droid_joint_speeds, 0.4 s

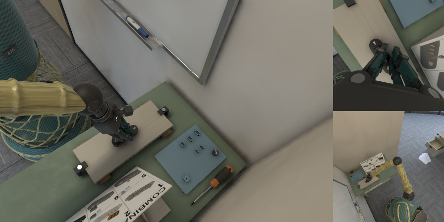R joints 134 23 40 112 103 38 50, 755 -42 868, 35 15 -92, 40 -92 0, 14. Torso joints 479. Base. Camera 971 -269 1595, -17 46 -87, 87 49 10

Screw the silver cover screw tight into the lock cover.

[-0.33, 0.34, 0.40, -0.11, 0.33, 0.20, -1.67, 0.87, 0.001, 0.000, 0.000, 0.000]
